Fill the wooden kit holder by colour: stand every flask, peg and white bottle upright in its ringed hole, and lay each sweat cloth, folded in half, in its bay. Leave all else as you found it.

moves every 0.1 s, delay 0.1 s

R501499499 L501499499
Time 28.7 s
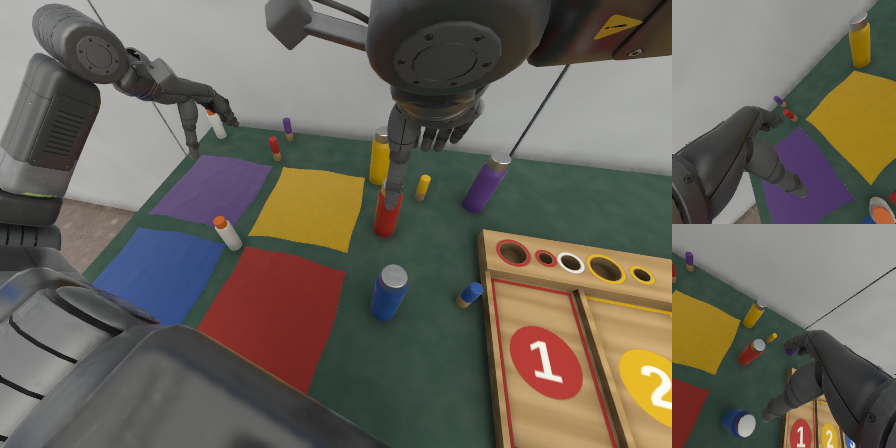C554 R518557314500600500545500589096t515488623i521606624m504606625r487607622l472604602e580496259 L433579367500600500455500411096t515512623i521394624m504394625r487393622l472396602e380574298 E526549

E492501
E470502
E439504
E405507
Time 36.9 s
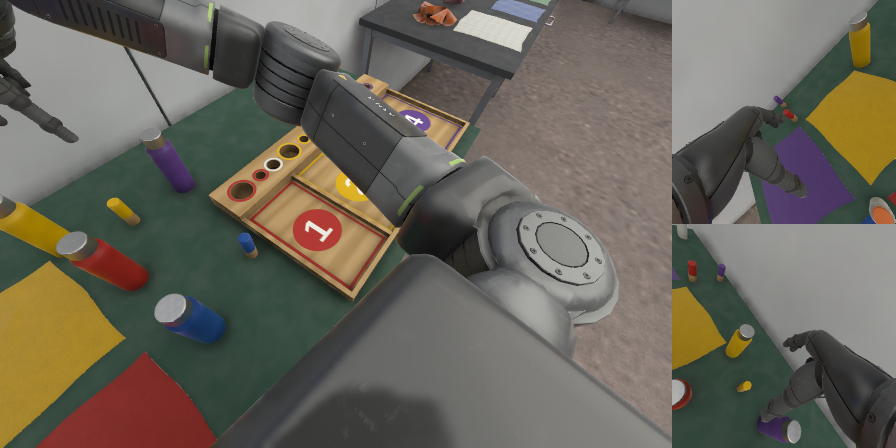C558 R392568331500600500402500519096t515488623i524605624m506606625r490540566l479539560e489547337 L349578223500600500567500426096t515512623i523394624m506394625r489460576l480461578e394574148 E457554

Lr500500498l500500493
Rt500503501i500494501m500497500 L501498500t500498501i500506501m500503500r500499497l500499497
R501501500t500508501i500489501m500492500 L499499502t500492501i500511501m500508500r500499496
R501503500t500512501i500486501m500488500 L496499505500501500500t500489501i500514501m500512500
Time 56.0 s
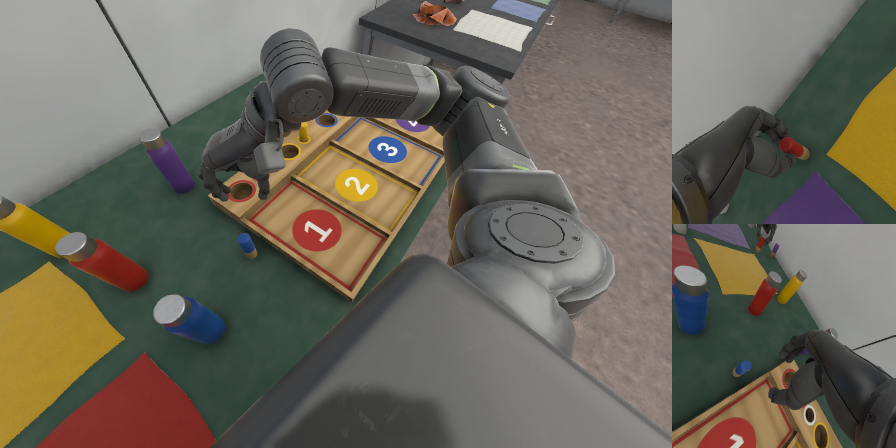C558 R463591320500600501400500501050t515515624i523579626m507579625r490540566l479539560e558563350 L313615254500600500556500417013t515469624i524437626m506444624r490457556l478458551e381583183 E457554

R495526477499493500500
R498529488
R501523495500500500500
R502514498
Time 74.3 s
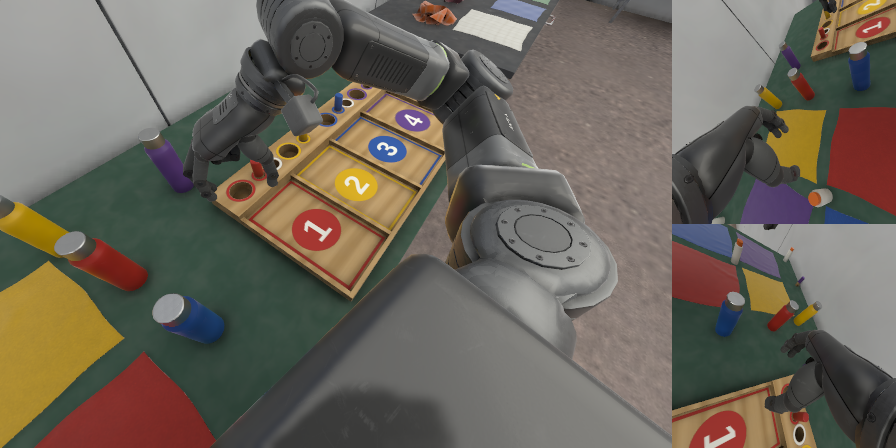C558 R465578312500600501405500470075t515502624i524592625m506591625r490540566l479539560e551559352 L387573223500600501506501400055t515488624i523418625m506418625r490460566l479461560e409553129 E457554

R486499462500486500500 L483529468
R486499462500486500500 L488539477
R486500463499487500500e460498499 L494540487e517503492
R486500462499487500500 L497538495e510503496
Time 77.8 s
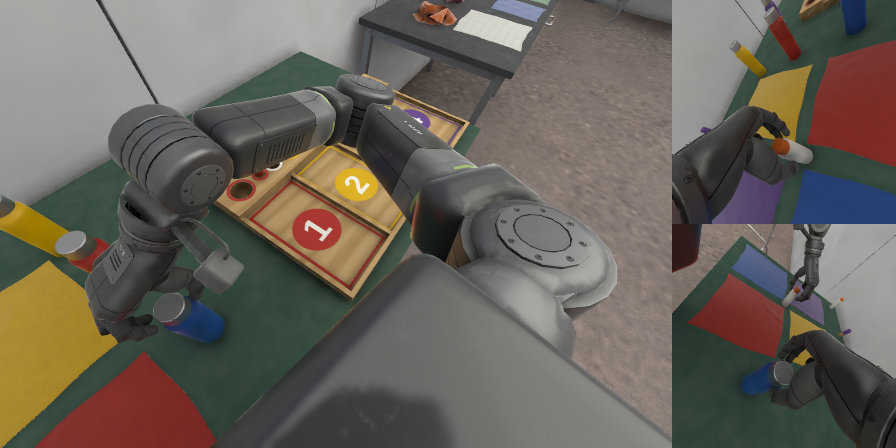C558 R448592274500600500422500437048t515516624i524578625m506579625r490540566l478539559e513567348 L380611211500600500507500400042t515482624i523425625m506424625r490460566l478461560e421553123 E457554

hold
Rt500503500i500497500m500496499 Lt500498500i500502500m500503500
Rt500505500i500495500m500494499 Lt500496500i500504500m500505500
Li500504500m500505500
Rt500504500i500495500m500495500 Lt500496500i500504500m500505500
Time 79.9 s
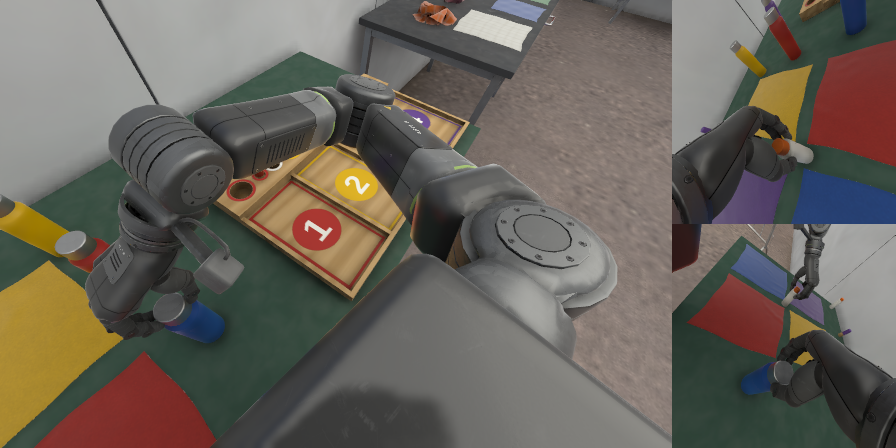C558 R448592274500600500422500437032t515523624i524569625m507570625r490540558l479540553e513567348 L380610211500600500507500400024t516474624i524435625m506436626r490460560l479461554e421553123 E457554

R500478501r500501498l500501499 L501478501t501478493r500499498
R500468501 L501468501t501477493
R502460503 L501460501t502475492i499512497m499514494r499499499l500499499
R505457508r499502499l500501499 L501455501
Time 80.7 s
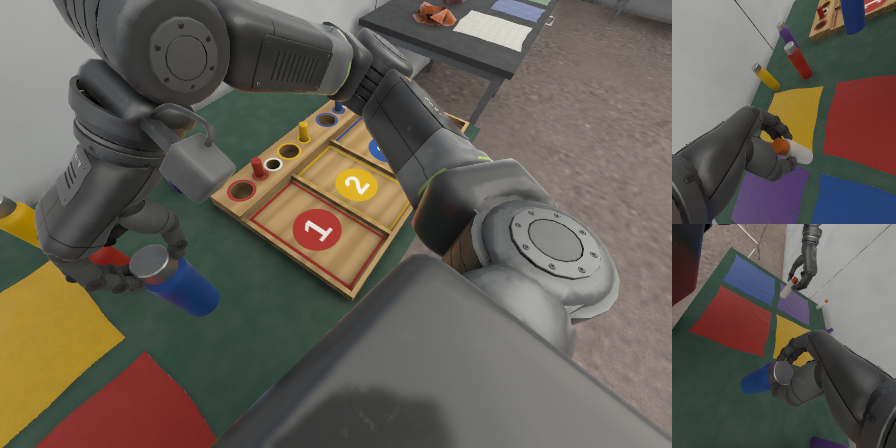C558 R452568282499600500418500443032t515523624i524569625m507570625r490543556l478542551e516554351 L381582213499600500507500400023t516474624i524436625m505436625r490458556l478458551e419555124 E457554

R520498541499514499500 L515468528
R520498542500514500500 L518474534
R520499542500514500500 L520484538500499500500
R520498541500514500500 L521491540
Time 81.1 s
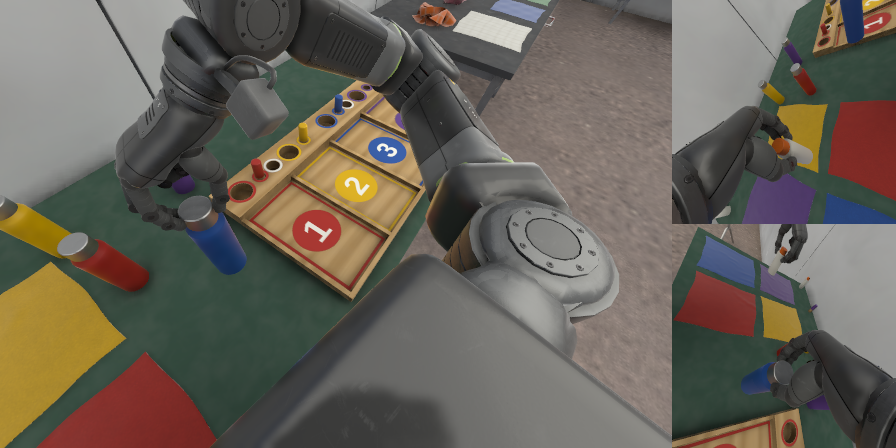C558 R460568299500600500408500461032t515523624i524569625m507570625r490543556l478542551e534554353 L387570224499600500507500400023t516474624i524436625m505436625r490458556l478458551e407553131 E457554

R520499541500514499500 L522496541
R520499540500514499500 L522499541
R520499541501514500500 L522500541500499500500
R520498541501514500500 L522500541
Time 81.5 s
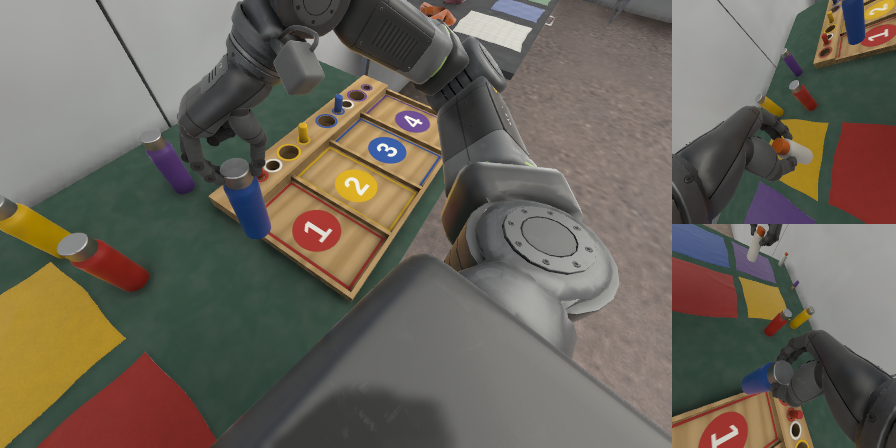C558 R469568316500600499402500481032t515523624i524569625m507570625r490543556l478542551e553555352 L396568241499600500508500400023t516474624i524436625m505436625r490458556l478458551e393549143 E457554

R520498540500514500500 L522500541
R520499540500514500500 L522500541
R519499540500514500500 L522500540501499500500
R520498541500514500500 L522500541e482488553
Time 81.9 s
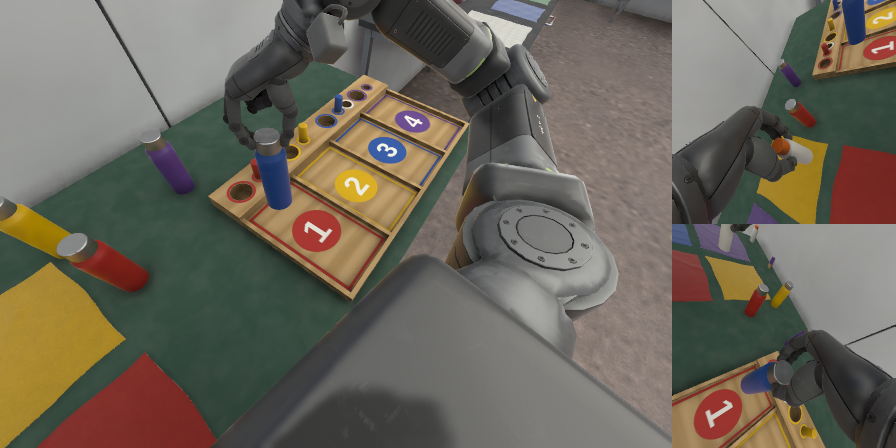C558 R477568333500600499400500501032t515523624i524569625m507570625r490543556l478542551e568555348 L405569259499600499509499400023t516474624i524436625m505436625r490458556l478458551e381546163 E457554

R520498540500514500500e524495489 L521500540
R520498539501514500500e522494489 L521499540500499500500
R520497539501514500500e518495490 L522499540
R519499539500514499500e514496492 L521500539
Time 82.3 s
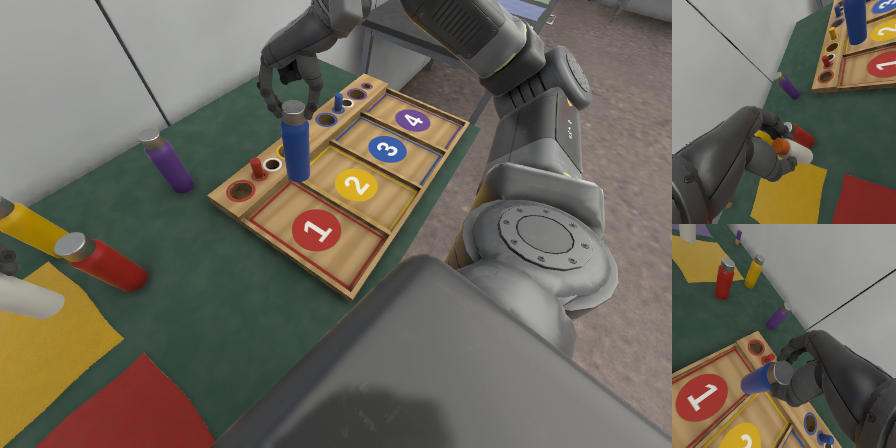C558 R486567350500600499402500522032t515523624i524569625m507570625r490543556l478542551e579553342 L415568276499600499511499401023t516474624i524436625m505436625r490458556l478458551e375540185 E457554

R519499540500514500500e511499493 L521500540
R519498539501514500500e510499494 L521499539501499500500
R518498539501514500500 L521500539
R517497539501514500500 L521499539
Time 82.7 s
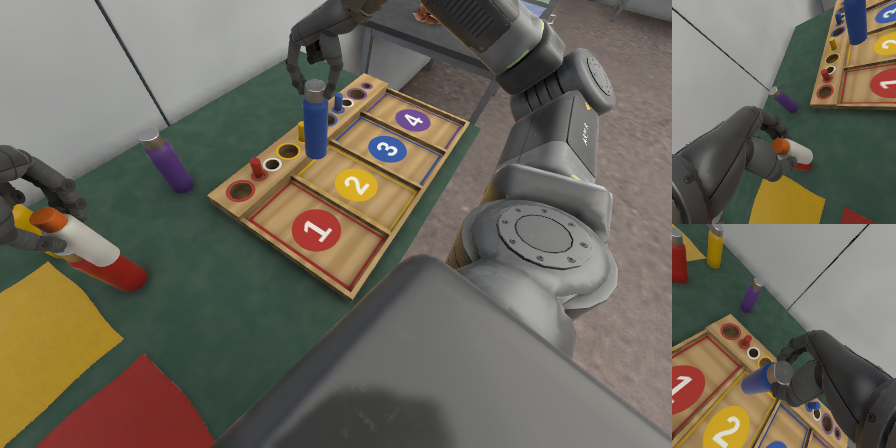C558 R494567367500600499409500541032t515523624i524569625m507570625r490543556l478542551e584552339 L424569293499600499512499401023t516474624i524436625m505436625r490458556l478458551e375536207 E457554

R515498540500514500500 L521500539
R513498541500514499500 L521500539501499500500
R510498542501514499500 L521500539e520493543
R506498541501514500500 L521499538
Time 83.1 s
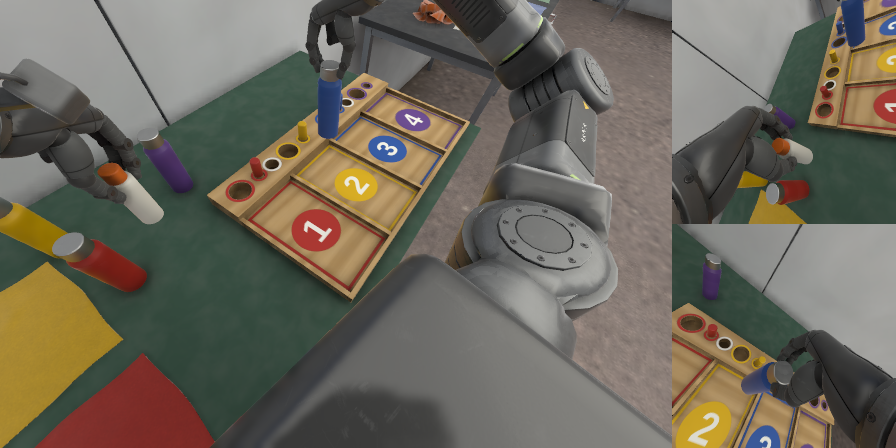C558 R501567385500600498419501559032t515523624i524569625m507570625r490543556l478542551e583552339 L433569310499600499512499401023t516474624i524436625m505436625r490458556l478458551e381535227 E457554

R502498542501515500500 L521499538
R498500542501514500500 L521500538501499500500
R494500542501514500500 L520499539
R492501540501513500500 L521499539
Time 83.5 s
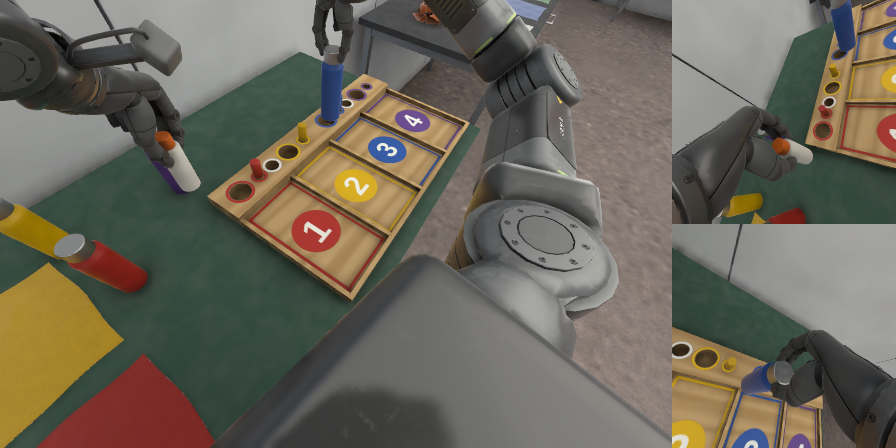C558 R501569404500600499433501574032t515523624i524569625m507570625r490543556l478542551e576553343 L442570327499600499513499401023t516474624i524436625m505436625r490458556l478458551e390534243 E457554

R493508532501510499500 L521499539e532497534
R495515521501506499500 L521500538501499501500e534495531
R497515510501503500500 L522499538e538489529
R499510501 L522498538501499500500e540491527
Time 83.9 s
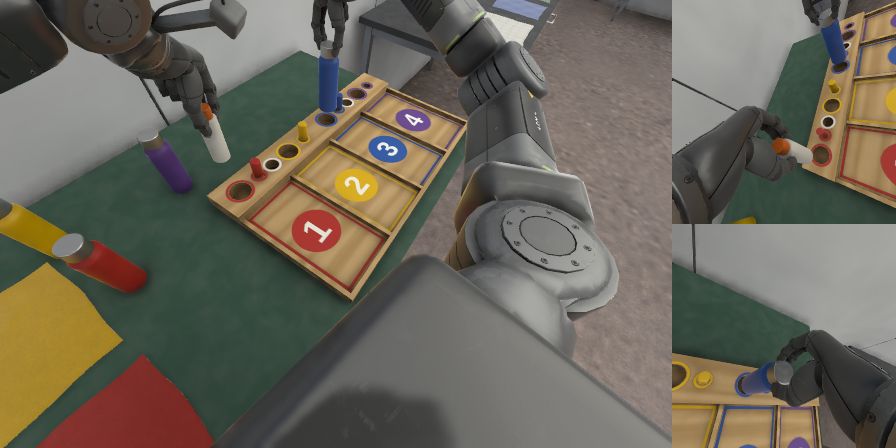C558 R500574416500600498444502583032t515523624i524569625m507570625r490543556l478542551e566554347 L452570344499600499514499401023t516474624i524436625m505436625r490458556l478458551e404532256 E457554

R500504497 L521499538e542499527
R499499498501500500500 L520502538e545505527
R499497499 L518511535501499500500
L516521531
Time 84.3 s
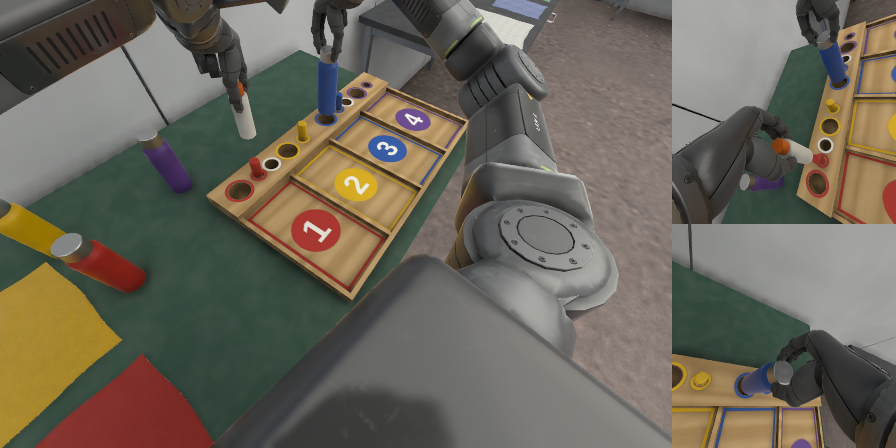C558 R499576416500600499444501583032t515523624i524569625m507570625r490543556l478542551e566555347 L461571360499600499515499401023t516474624i524436625m505436625r490458556l478458551e421530267 E457554

L511531521
L506538512
L501539504t501475492i497512496r500499499
L500533499
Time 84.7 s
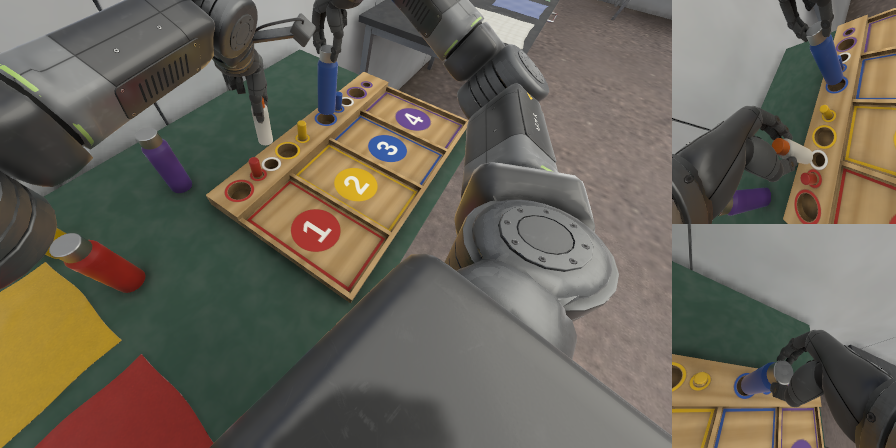C558 R499576416500600499444501583032t515523624i524569625m507570625r490543556l478542551e566555346 L465585369499600499516499401023t516474624i524436625m505436625r490458556l478458551e433539273 E457554

L499524497
L500514498
L500505498
hold
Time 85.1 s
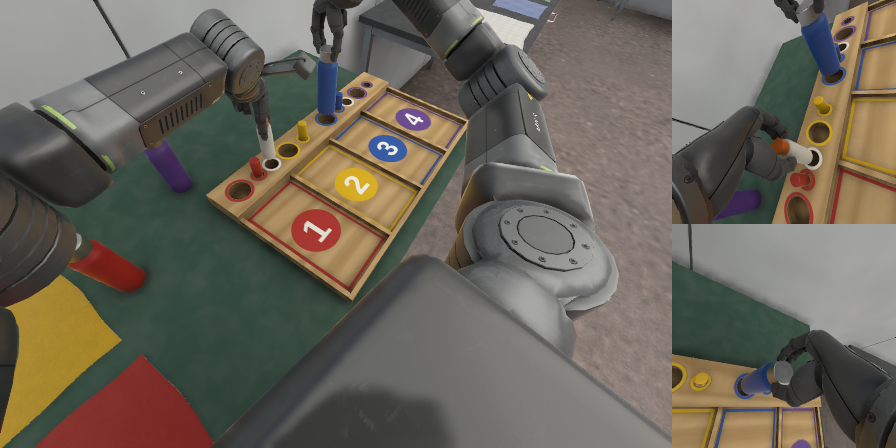C558 R499576416500600499444501583032t515523624i524569625m507570625r490543556l478542551e567555347 L465595369499600500516500401024t515474624i523436625m505436625r490457555l478458551e432545274 E457554

hold
hold
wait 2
R499497496 L499498496
R499496495 L499498495
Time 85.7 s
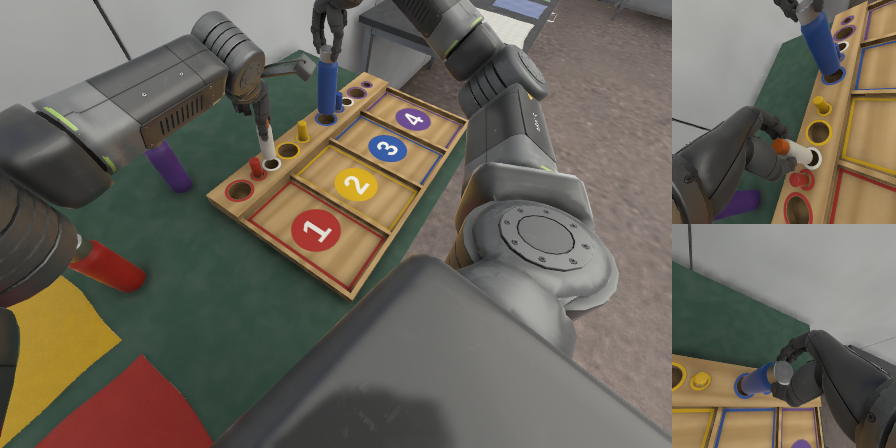C558 R499576416500600499444501583032t515523624i524569625m507570625r490543556l478542551e566555347 L465595369499600500516500401024t515474624i523436625m505436625r490457555l478458551e432545274 E457554

hold
hold
hold
R500500499 L501501499
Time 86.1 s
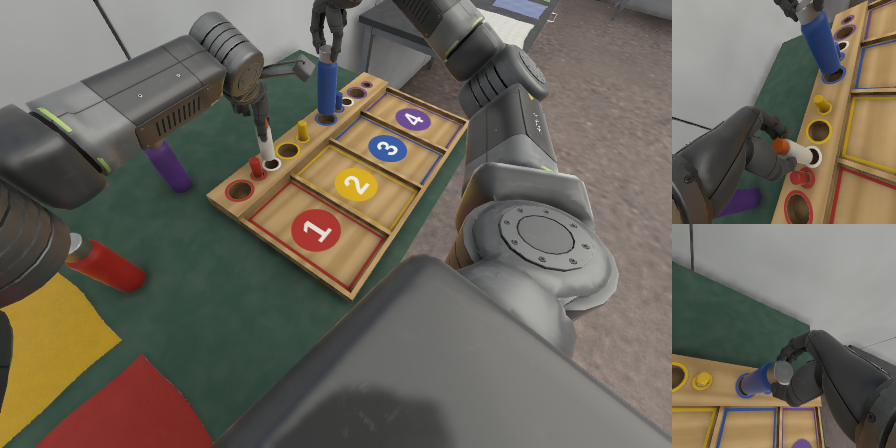C558 R499575415500600499444501583032t515523624i524569625m507570625r490543556l478542551e567555347 L465595368499600500516500401024t515474624i523436625m505436625r490457555l478458551e431545273 E457554

R500502498 L501504499
R500504498501500499500 L501507498501500500500
R499505498e503500498 L501508498501500499500
R499505498501500499500e502498499 L501508499501500499500
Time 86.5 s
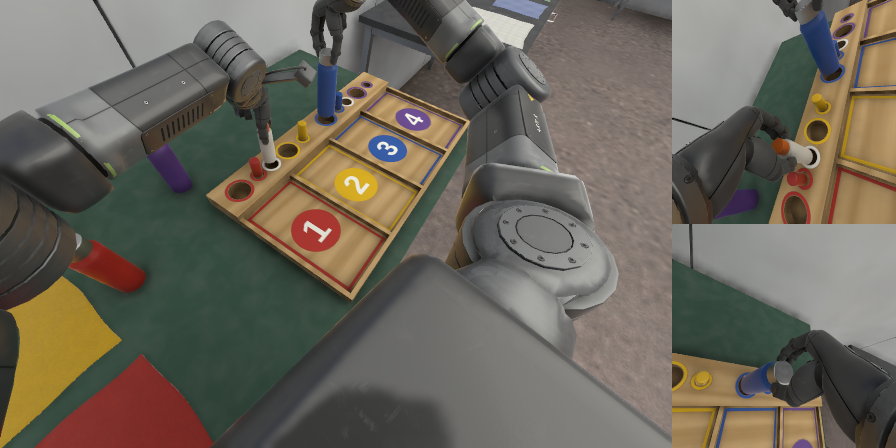C558 R499577415501600500444500583032t515523624i524569625m507570625r490543556l478542551e567556346 L465597368499600500516500401024t515474624i523436625m505436625r490457555l478458551e431546274 E457554

R500503498 L500506499
R500503498 L500505498
R500502498 L500504498
R500502498 L500504498
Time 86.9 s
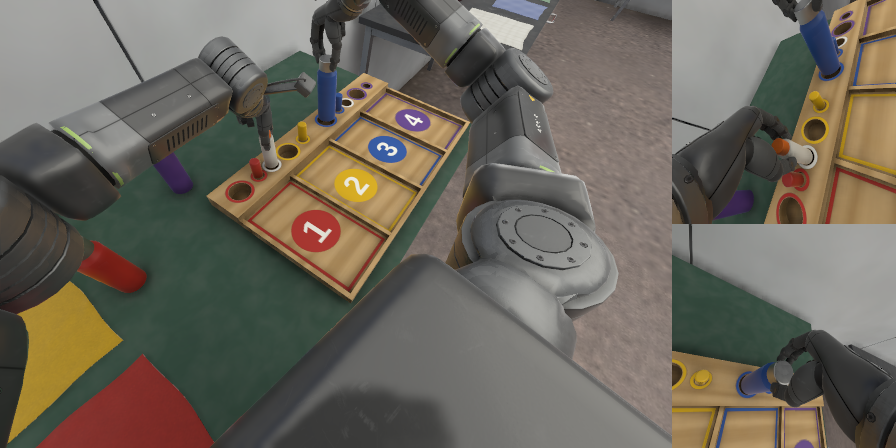C558 R499581415501600500444500583032t515523624i524569625m507570625r490543556l478542551e568556346 L465601369500600501516501401024t515474624i523436625m505436625r490457555l478458551e431549274 E457554

R500501498 L500503498t500475492
R500501499 L500502498
R500500499 L500501498
L500500498
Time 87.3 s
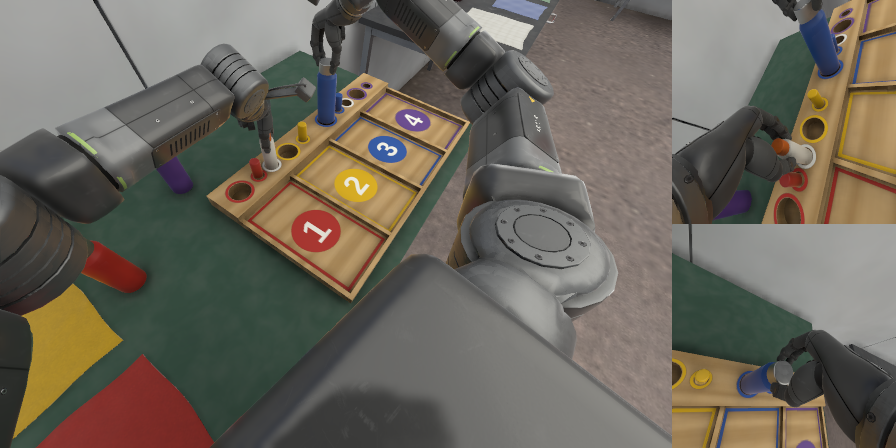C558 R499582416501600500444500583032t515523624i524569625m507570625r490543556l478542551e568557346 L465603369500600501516501401024t514474624i523436625m505436626r490457555l478458551e431550274 E457554

hold
hold
R500498498 L500500498
R500499498 L500501498
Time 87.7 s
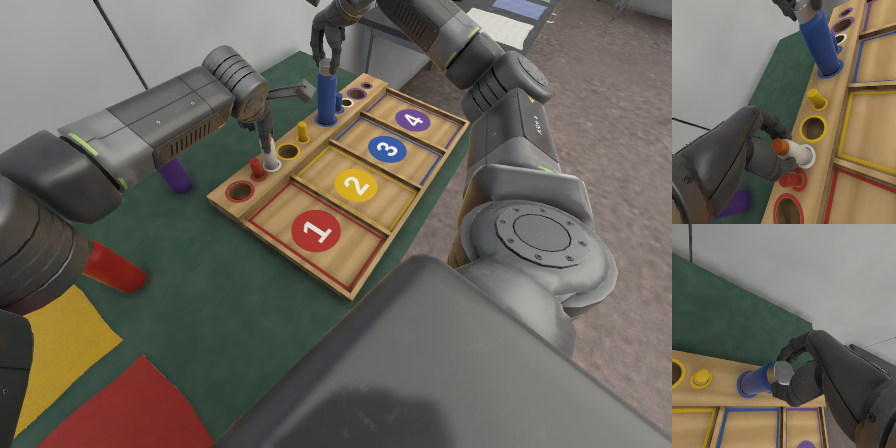C558 R499583416501600500444500583032t515523624i524569625m507570625r490543556l478542551e568557346 L465604369500600501516501401024t514474624i523436625m505436626r490457555l478458551e431550274 E457554

R499500498 L500502498
R499500498 L500503498e503508501
R500500498 L500504498e503511501
R500500498 L500504498e503510500
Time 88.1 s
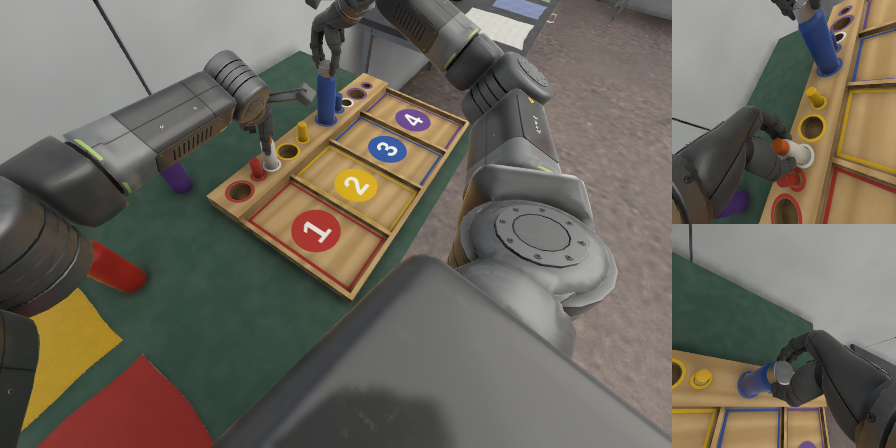C558 R499583415501600500444500583032t515523624i524569625m507570625r490543556l478542551e568557346 L465605369500600501516501401024t514474624i523436625m505436626r490457555l478458551e431552274 E457554

R500500498 L500504498t502475492m501515493
R500501498 L500504498
L500504498
R500499498 L500502498
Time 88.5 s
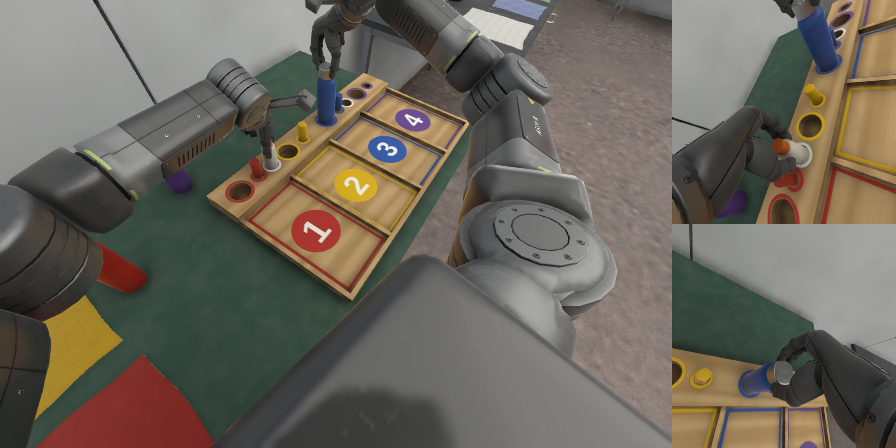C558 R499585415501600500444500583032t515523624i524569625m507570625r490543556l478542551e569557346 L465608369500600501516501401024t514475624i523436625m507436625r490457555l478458551e431555274 E457554

hold
hold
hold
R500499499 Lt501487497i499506498m499507497
R500500499 Lt501500500i500501500m500501500
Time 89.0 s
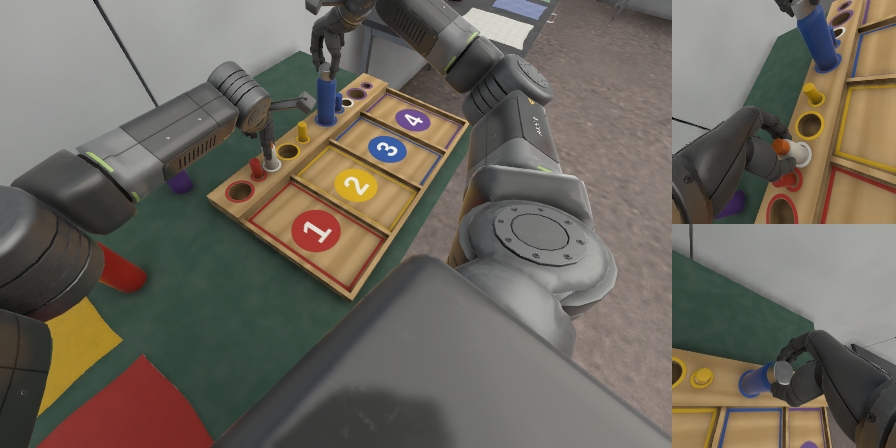C558 R499585415501600500444500583032t515523624i524569625m507570625r490543556l478542551e569558346 L465608369500600501516501401024t514475624i523436625m507436626r490457555l478458551e431555274 E457554

R500502498 Lt500501500i500499500m500499500
R500504498 Lt500501500i500498500m501498500
R500505498 Lt500501500i500497500m500498500
R500504498 Lt500502500i500497500m500497500
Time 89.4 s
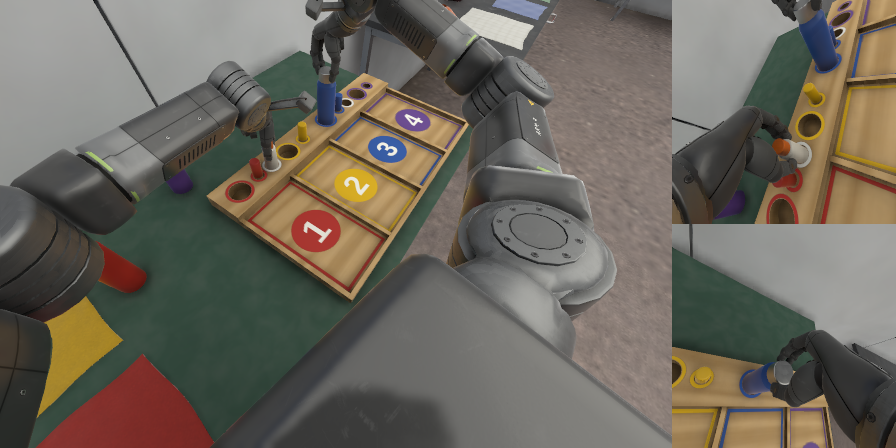C558 R499588415501600500444500583032t515523624i524569625m507570625r490543556l478542551e569558345 L465608369500600501516501401029t514477624i523434625m507434626r490457555l478458551e431555274 E457554

R500502498 Lt500507500i500492500m500491500r500501504l500501503
R500501499 Lt500505500m499493500
R500500499 Lt501502500i500495500r500502507l501502506
Lr500501503l500501504
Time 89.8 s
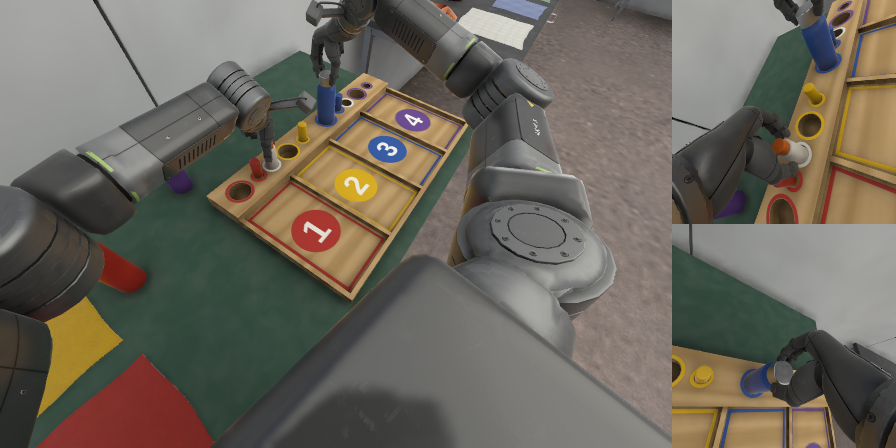C558 R499589416501600501444500583032t515523624i524569625m507570625r490543556l478542551e570559345 L465608369500600501516501401041t514482624i523426625m507426626r490458559l478459553e431555274 E457554

Ll500500503
Lt500499500r500500502l500500502
R500499498t502519496i499491498m499490497
Rt501506499i500497499m500497499
Rt500499500i500501500m500501500 Lr500500502l501500501
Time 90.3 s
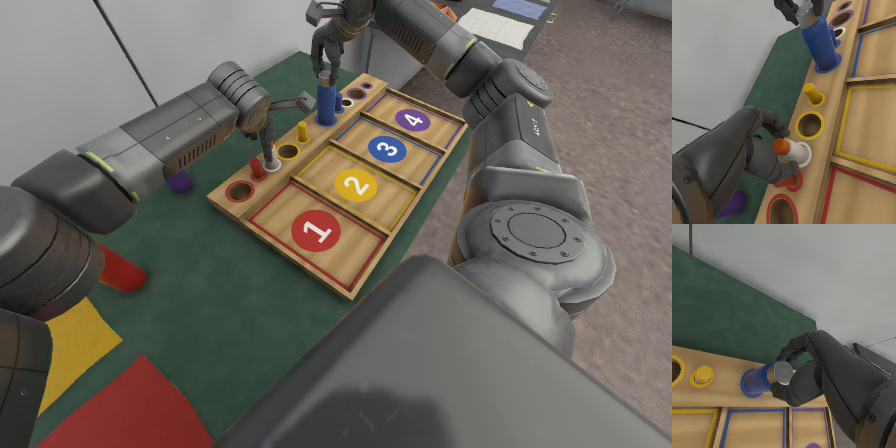C558 R499590416501600501444500583032t515522624i524569625m506570625r490543556l478542551e570559345 L465608369500600501516501401040t515481624i523426625m506426626r490459563l478460558e431555274 E457554

Rt500499500i500502500 Lr500500502
Rt500499500i500502500m500502500
Rt500498500i500502500m500502500 Ll500501501
Rt500495500i500506500m500506500r500499501l500499501
Rt500490500i500510500m500510500r500499502
Rt500492500r500498506l501498505
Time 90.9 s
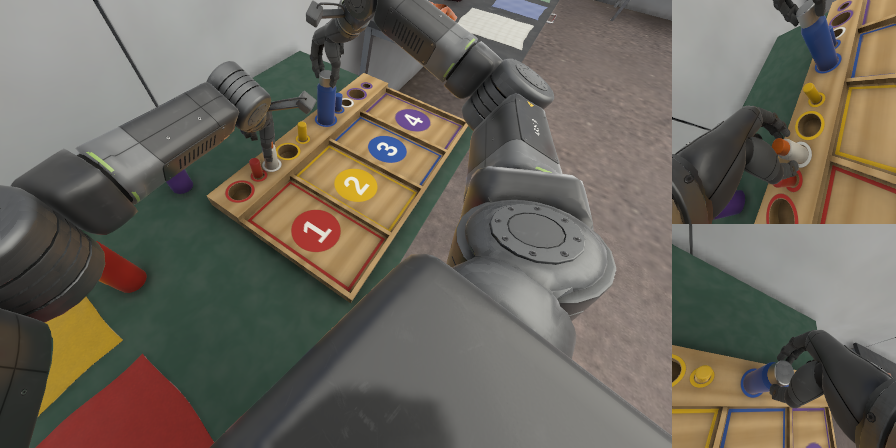C558 R499590416501600500444500583040t515519624i524573625m506574625r490543556l478542551e570559345 L465608369500600501516501401040t515481624i523426625m506426626r490459565l479461559e431555274 E457554

Rr500499504l501499503
Rr500498504l501499506
Rr500499505
Rl500499504
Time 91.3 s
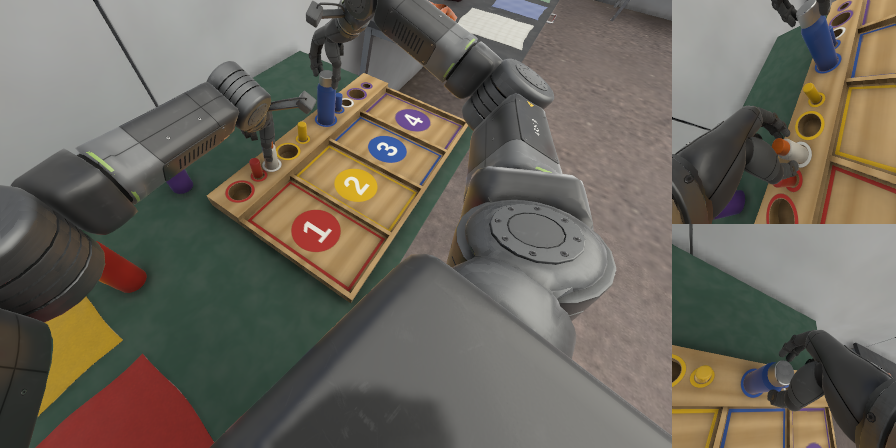C558 R499590415501600500444500583056t515511624i524582625m506582625r490541561l478540555e570559345 L465608369500600501516501401040t515481624i523426625m506426626r490459565l479461560e431555274 E457554

Rl500500502
Rr500500502
hold
Rl501500500
Rt500498500i500503500m500503500 Lt500502500i500498500m500497500
R500496499t500495500i500506500m500505500 L500494498t500508500i500492500m500492500
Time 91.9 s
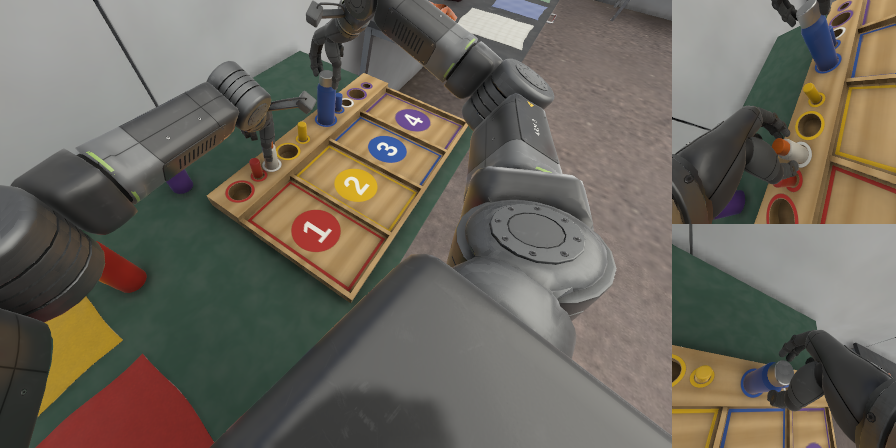C558 R499590416501600500444500583057t515511624i524582625m506583625r490540566l479539559e570559345 L465608369500600501516501401040t515481624i523426625m506426626r490459565l479461560e431555274 E457554

R500494499t500496500i500505500 L500488498t500513500i500487500m500487500
R500489498t500497500 L500478499
R499484498 L500469498
R499480498 L500460498t500502500
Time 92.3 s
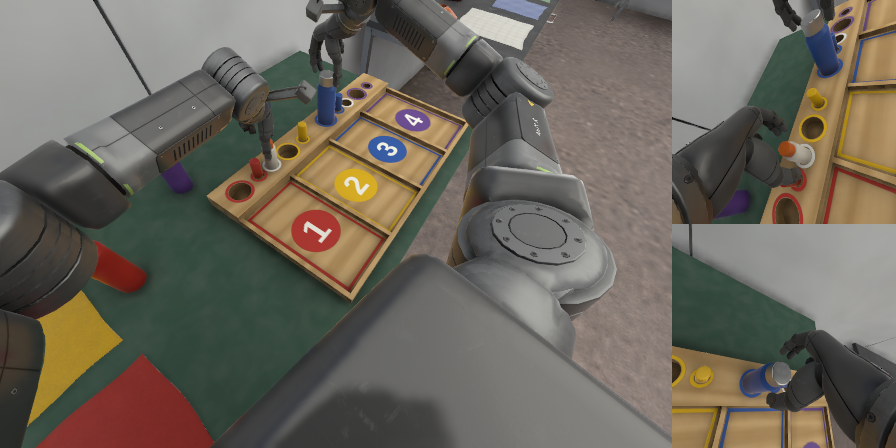C558 R499587415501600500444500583066t515507624i524587625m506587625r490540566l479539559e569558345 L465602369500600501516501401064t515493625i523413625m506413626r490459565l479461560e431553274 E457554

R500479498 L498457496
R500478498 L494456492e495475496
R500477499 L489458485
R499479498 L482469476500501500500e474478488
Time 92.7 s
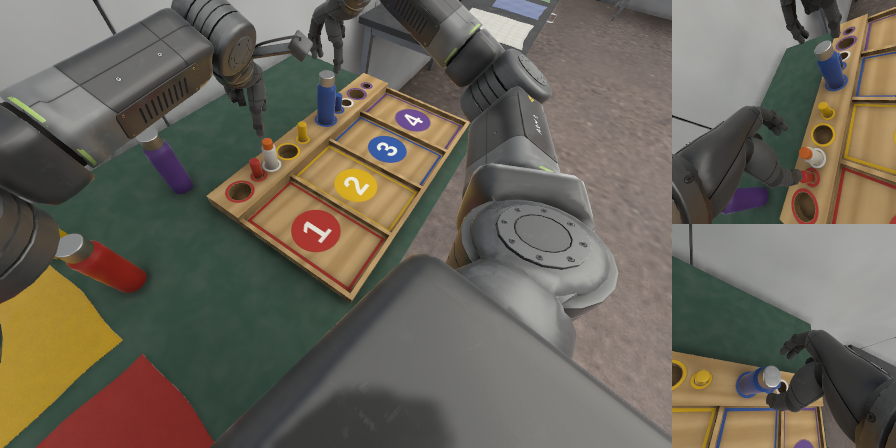C558 R499579415501600500444500583066t515506624i524587625m506587625r490540566l479539559e568556346 L464585367499600501516501401066t515494625i523413625m506412626r490459565l479461560e429544273 E457554

R499482498 L476480469e464479480
R500487499 L472489465500501500500
R500492499 L472495464499501500500
R501496499 L471499463499502500500
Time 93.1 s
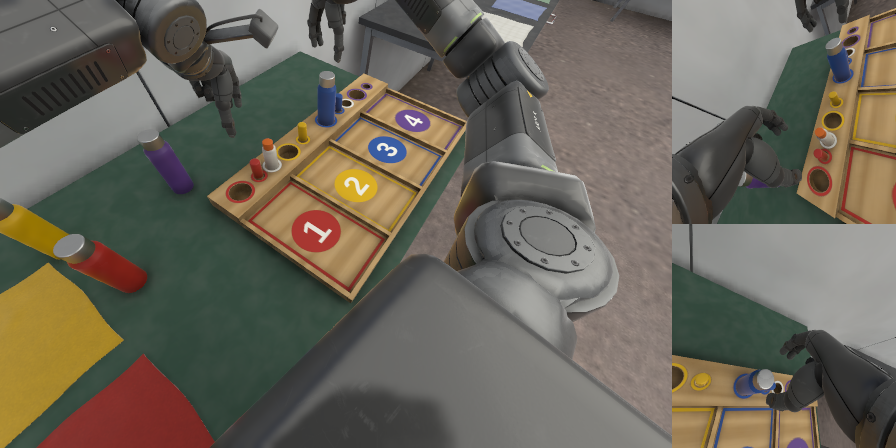C558 R499573416501600500444500583066t515506624i524587625m506587625r490540566l479539559e566554347 L452577353499600501514501401066t515494625i523413625m506412626r490459565l479461560e410536263 E457554

L471499464
R500498498 L471499464
L472499463499501500500
L472499463499502499500
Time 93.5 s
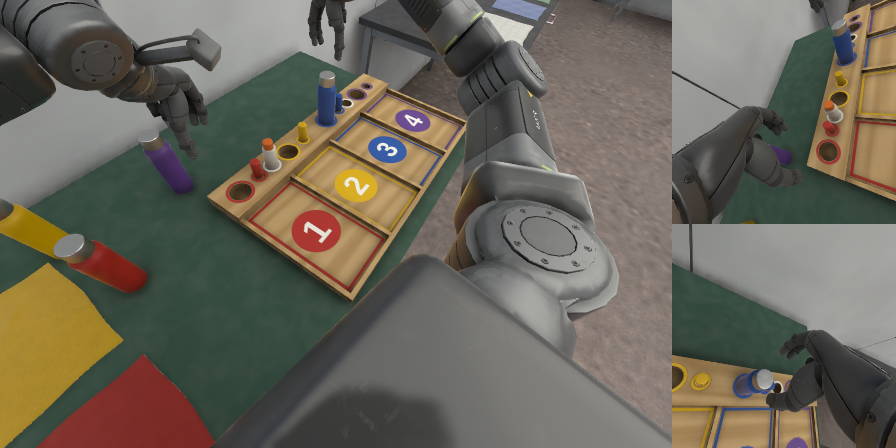C558 R499572416501600500444500583066t515506624i524587625m506587625r490540566l479539559e566554347 L441577340499600501513501401066t515494625i523413625m506412626r490459565l479461560e398537253 E457554

L471499463
L471499464499501500500
L472498464
L472498464499501500500
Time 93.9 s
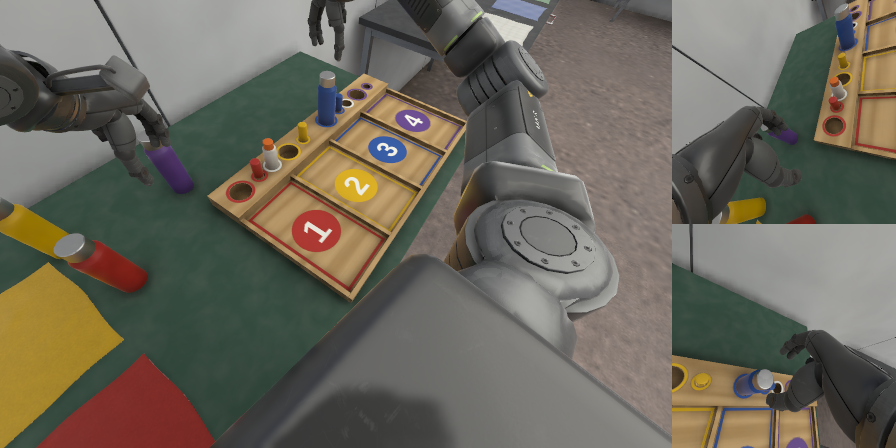C558 R499572416501600500444500583066t515506624i524587625m506587625r490540566l479539559e566554348 L428577324499600501511501401066t515494625i523413625m506412626r490459565l479461560e384539235 E457554

L471498463499502500500e482502461
L471499464e484503460
L471498463500501500500e486503457
L472498464500501500500
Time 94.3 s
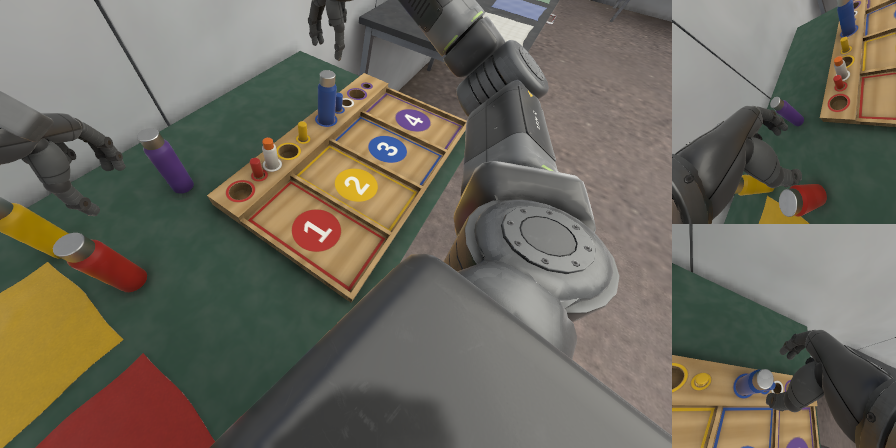C558 R499572416501600500444500583066t515506624i524587625m506587625r490540566l479539559e566554348 L417576311499600500509500400066t515494625i523413625m506412626r490459565l479461560e378540222 E457554

L472499465499502500500
L477507470
L482513477
L490514486
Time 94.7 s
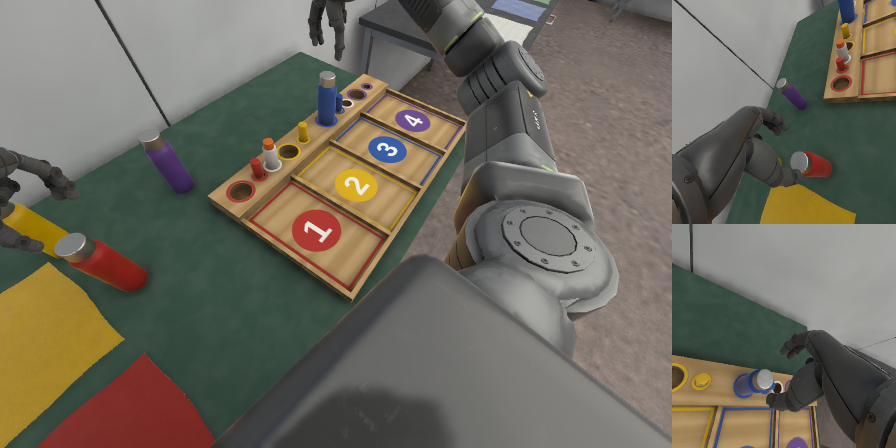C558 R499572416501600500444500583066t515506624i524587625m506587625r490540566l479539559e566554348 L406578298499600500507500400066t515494625i523413625m506412626r490459565l479461560e374543205 E457554

L496511494
L499506498
hold
hold
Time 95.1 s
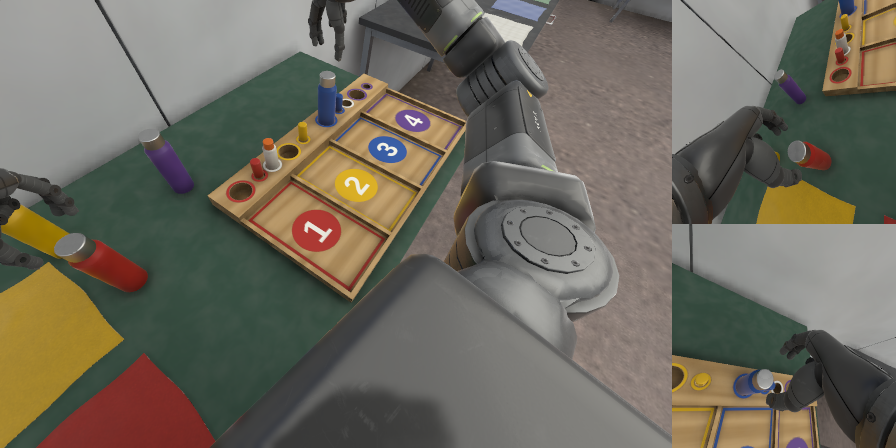C558 R499572416501600500444500583066t515506624i524587625m506587625r490540566l479539559e566554348 L404582296499600499507499400066t515494625i523413625m506412626r490459565l479461560e373546201 E457554

hold
L500501499t500495500i500505500m500505500
L500504499
L500510499i500505500m500505500
L500514499t500496500i500505500m500505500
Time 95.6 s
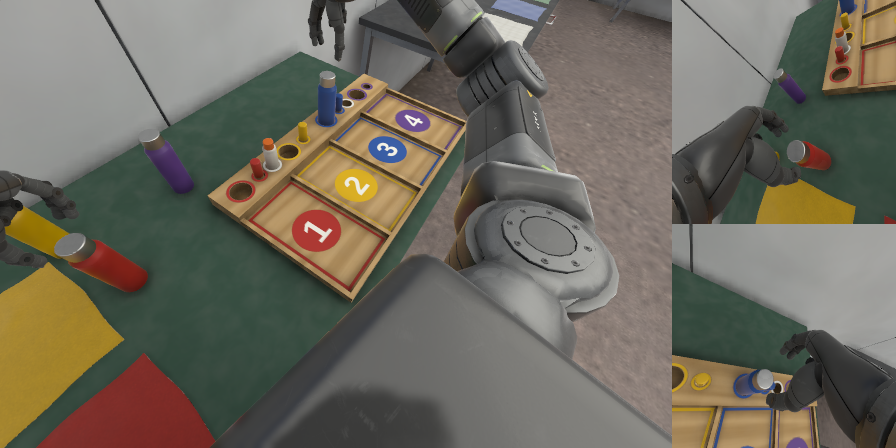C558 R499572416501600500444500583066t515506624i524587625m506587625r490540566l479539559e566554348 L404584296499600499507499400058t515490625i523417625m506417626r490459565l479461560e373547201 E457554

L500516499t500499500i500501500m500501499
L501516499t500493500i500504500m500504499l500500499
L500512499t500499500i500501500m500501500l501500500
L500507499t500495500i500503500m500504500
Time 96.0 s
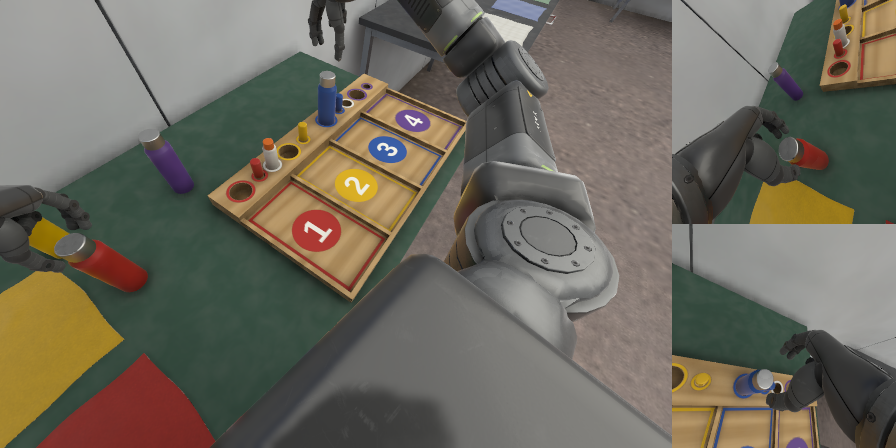C558 R499572416501600500444500583066t515506624i524587625m506587625r490540566l479539559e566554348 L405591296500600499507499400050t515486625i523420625m506420625r490459565l478461559e373550200 E457554

L500502499t500501500i501500500m500499500
Lm500499500e500497500
Li500499500
hold
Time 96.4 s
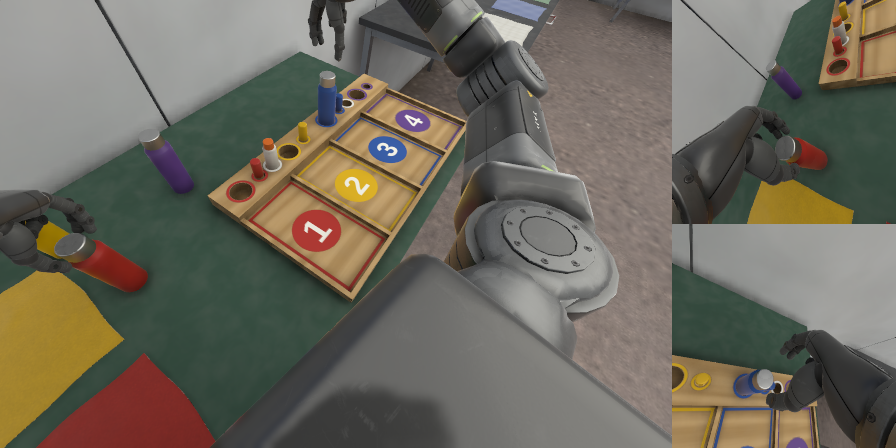C558 R499572416501600500444500583066t515506624i524587625m506587625r490540566l479539559e566554348 L405592296499600499507499400049t515485625i524421625m506421625r490459566l479461559e373550200 E457554

hold
hold
L500500499
hold
hold
L500499499
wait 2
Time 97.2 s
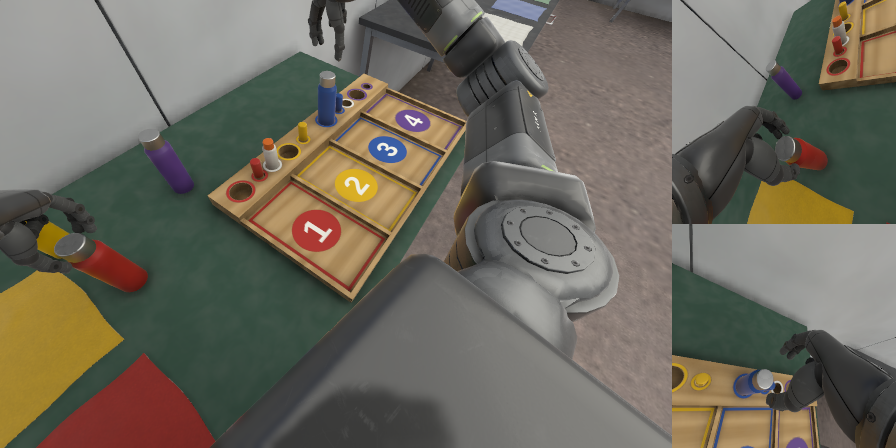C558 R499572416501600500444500583066t515506624i524587625m506587625r490540566l479539559e566554348 L405592296499600499507499400050t515486625i524421625m506420625r490459566l479461559e373550201 E457554

Lt500495500i500505500m500505500
hold
Lt500495500i500505500m500505500
Lt500495500i500505500m500505500
Lt500496500i500505500m500505500
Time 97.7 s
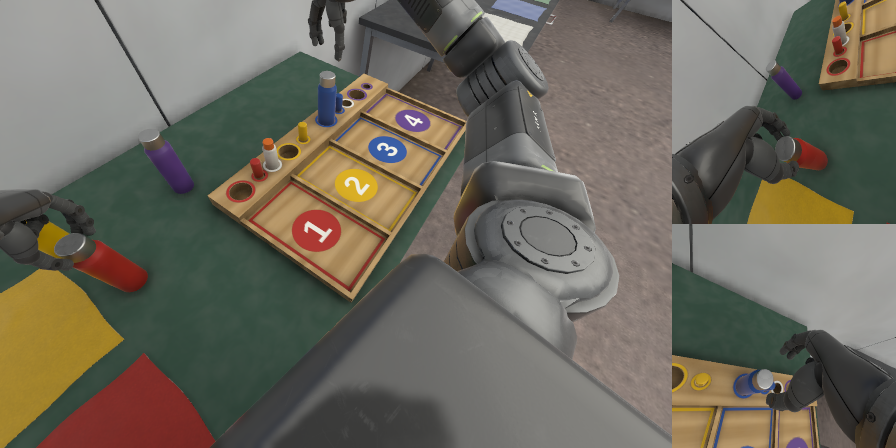C558 R499572416501600500444500583066t515506624i524587625m506587625r490540566l479539559e566554348 L405592296499600499507499400040t515481625i524426625m506426625r490459566l479461559e373550201 E457554

Lt500496500i500505500m500505500
Lt500501500i500506500m500505500
Lt500495499i500503499m500502499
Lt501485497i499506499m500506498r500500498l500499498
